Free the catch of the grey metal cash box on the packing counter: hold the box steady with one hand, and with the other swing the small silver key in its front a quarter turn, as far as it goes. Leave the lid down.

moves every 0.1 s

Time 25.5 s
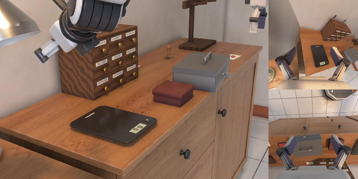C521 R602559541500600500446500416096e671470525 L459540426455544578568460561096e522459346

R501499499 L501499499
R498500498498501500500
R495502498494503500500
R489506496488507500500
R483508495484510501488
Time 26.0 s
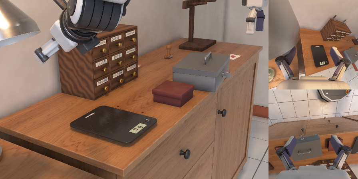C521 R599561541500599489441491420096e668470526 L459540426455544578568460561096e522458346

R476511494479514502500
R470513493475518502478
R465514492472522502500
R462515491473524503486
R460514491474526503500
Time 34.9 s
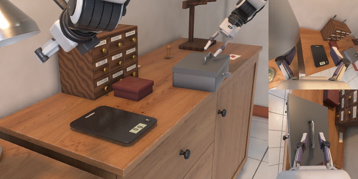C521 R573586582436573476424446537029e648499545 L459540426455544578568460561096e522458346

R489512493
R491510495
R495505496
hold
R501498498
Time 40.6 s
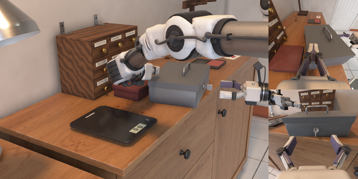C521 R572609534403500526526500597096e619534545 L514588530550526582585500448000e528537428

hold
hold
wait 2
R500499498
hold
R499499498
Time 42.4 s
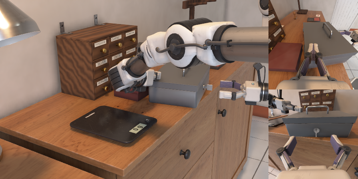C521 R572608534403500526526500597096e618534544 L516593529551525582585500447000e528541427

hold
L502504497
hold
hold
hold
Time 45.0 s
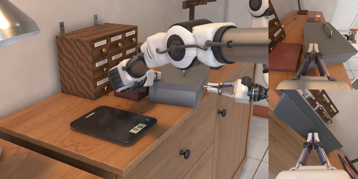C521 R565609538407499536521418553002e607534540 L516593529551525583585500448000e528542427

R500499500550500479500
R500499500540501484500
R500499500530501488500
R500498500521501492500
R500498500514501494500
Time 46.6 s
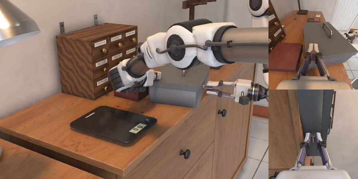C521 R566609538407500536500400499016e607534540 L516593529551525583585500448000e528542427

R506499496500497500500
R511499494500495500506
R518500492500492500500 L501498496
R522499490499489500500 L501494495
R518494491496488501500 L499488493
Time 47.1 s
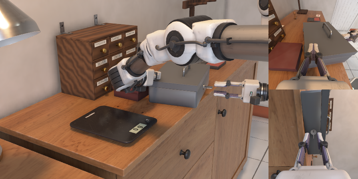C521 R572609535403500525500400500022e617534544 L515592529551526582585500448000e528540427

R511486493492487503500 L497482490500500500532
R504478496487483504500 L493479485
R502473497483479504500 L490478481500500500540
R501471500482476501500 L490478479500500500540
R499471501482476499500 L489479478500501500540
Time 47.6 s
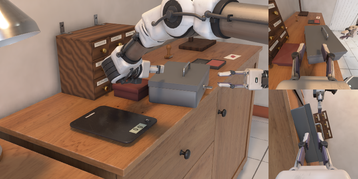C521 R574598534400498495501403524022e641524550 L511583522550526583586500448053e526525426

R496473504484477496500 L490482480500501500540
R493476505486478494500 L491485483500501500535
R491478507489480491500 L493488487
R490479508491481489507 L495491491
R488479509493483487500 L498495495
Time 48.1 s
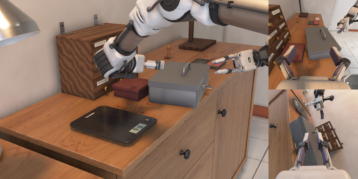C521 R570588537408507462477411540027e654514549 L508577516550526582585500448095e524517424

R486479510494484484515 L501497497
R482480512496485481500
R479481514499487478507
R476485514502490475500
R474488514506495472500
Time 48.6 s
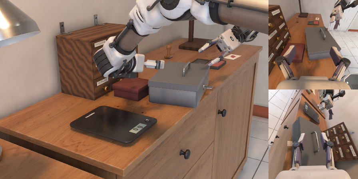C521 R560580544425535444441427534044e643500545 L508577516551526582585500448095e524516423

R474494513511501472500
R476500511514507474500
R481507507515511480500
R486510503514512486500
R491511500511511491500
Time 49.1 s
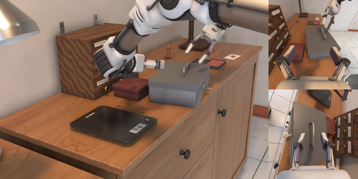C521 R550582548437569463422445529044e630487537 L508577515551526582585500447095e524516423

R495509499508508494500
R498506498505505497500
hold
hold
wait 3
L501498497
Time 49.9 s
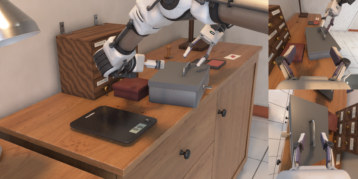C521 R549584548438573471422446531044e628485536 L508577516551526582585500448095e524516423

L501498496
hold
hold
hold
R495503498500500500488
R490508496500500501478
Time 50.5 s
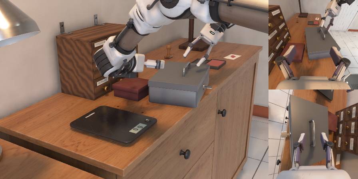C521 R549585548438573471422446531041e627485535 L508577515551526582585500448095e524515423

R486512494
R487513493
R492508495
R497503497
hold
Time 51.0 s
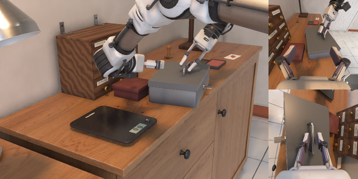C521 R544590547438573471422445531022e619488534 L508577515551526582585500448095e524515423

R501498498500500500478
hold
hold
R500499499
R501499500
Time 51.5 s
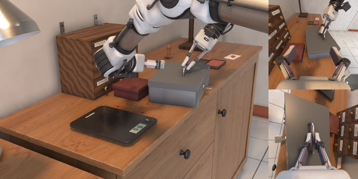C521 R544590546438573471422446530007e619488534 L508577515551526582585500447095e524515423

R505498504
R509498511
R516498520500502500500
R522498526500503500500
R528498534500504501500
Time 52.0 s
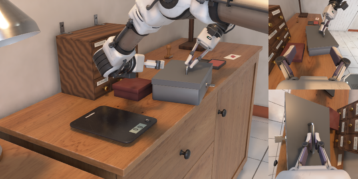C521 R549590553438573471422446531007e625490537 L508577515551526582585500447095e524515423

R533498539500504501500
R535498543500504500500
R534498543500504500500
R530498538500504500500
R525498532
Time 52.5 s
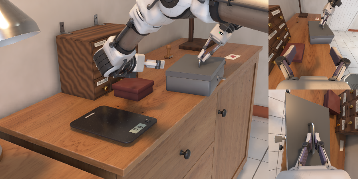C521 R564590573436572474424446536007e640497544 L508577515551526582585500448095e524515423

R519498523501503500500
R514498516
R508498508
R504498503
hold
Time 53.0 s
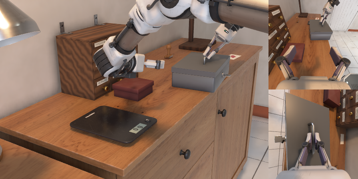C521 R570590581435572476425445537007e644500545 L508577515551526582585500448095e524515423

hold
R501498499500500500517
hold
hold
hold
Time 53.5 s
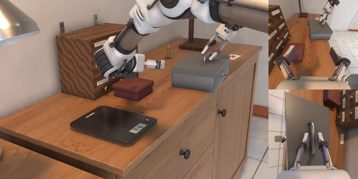C521 R570589581435572476425445537024e644500545 L508577515551526582585500447095e524516423

R501498498
hold
R504495500500500500504
R508490501
R509485502499503500500
R506483501496507499500
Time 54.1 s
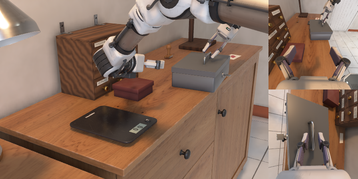C521 R572587582435572476425446538028e647499545 L508577515551526582585500447095e524515423

R492481498492513499500
R472480493488519499500
R454483487487521499511
R445488483487520498500
R443494479489517499521
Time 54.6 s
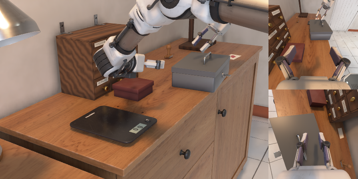C521 R558579579431571482439457566039e639493542 L508577515551526582585500448095e524516423

R443497478490516500500
R445500476491515500511
R445501475492514500500
R445504472492514500500
R445506471492514500500
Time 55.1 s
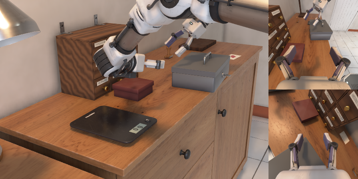C521 R532580568429570489456469585060e614489533 L508577515551526582585500448095e524515423

R447508469491515500500
R448510469491515500500
R450514468490516500500
R452518468489518500500
R457522471489519499500
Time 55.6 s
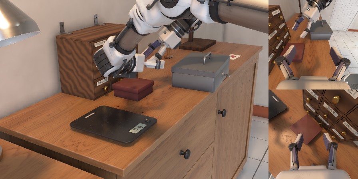C521 R507586554429570496480485597061e591493520 L508577515551526582585500448095e524515423

R465525477489518499500
R475524486491515500500
R485522493493512500500
R493515497495509500500
R498508499
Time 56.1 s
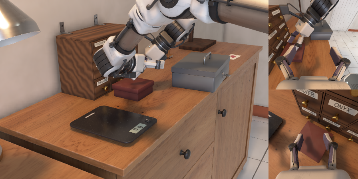C521 R496597548430571502503500600061e580502513 L508577515551526582585500448095e524515423

hold
R501499498
hold
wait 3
R502500498
hold
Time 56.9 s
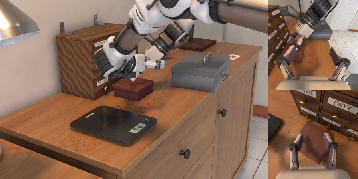C521 R495597548430571503504500600060e580503513 L508577515551526582585500448095e524515423

hold
hold
R501500497
R500504496
R500508495
R500510496
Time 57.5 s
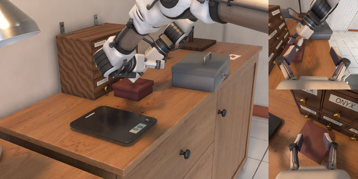C521 R495599547430571503504500600060e579504512 L508577515551526582585500448095e524515423

R500508497
R500506497
R502504497
R507504495
R513503493500499500500
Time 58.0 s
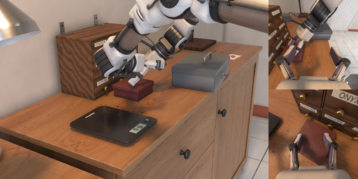C521 R496602547429571503504500600061e579506513 L508577515551526582585500447095e524515423

R522502489
R530502486
R539502483
R545503480
R548503478
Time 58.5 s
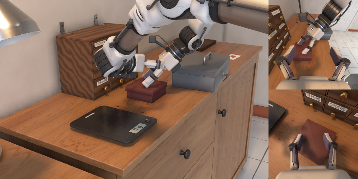C521 R509601541428570503504500600061e584497515 L508577515551526582585500447095e524516423

R548502478
R543502480
R536502483
R528503487
R521502489
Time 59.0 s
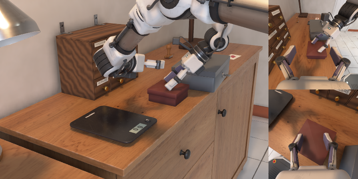C521 R528601534428570503504500600061e593490519 L508577515551526582585500447095e524516423

R512502493
hold
hold
R501497498500500500508
R502494497
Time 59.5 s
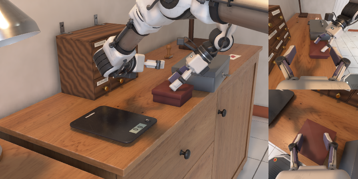C521 R531601533429570503504500600063e594489520 L508577515551526582585500448095e524516423

R504486496
R507476495500499499509
R515465490
R523460485500500499509
R527463483500500500500
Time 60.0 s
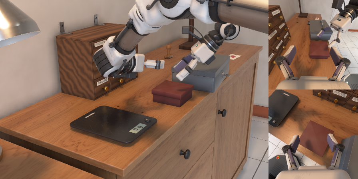C521 R536590530429571502503500600086e603478519 L508577515551526582585500447095e524515423

R525469485500500500510
R519477488
R513483491
R507490494
hold
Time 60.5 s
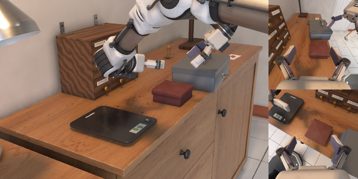C521 R544579525429570503503500600096e615469518 L508577515551526582585500447095e524516423

hold
hold
hold
hold
hold
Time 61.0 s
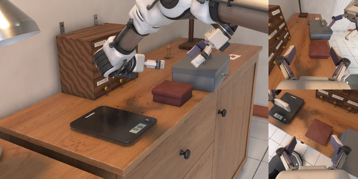C521 R544579525429571502503500600096e615469519 L508577515551526582585500448095e524516423

hold
hold
hold
hold
hold
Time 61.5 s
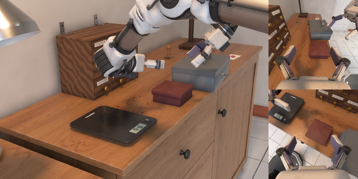C521 R544579525429571502503500600096e615469519 L508577515551526582585500448095e524516423

done
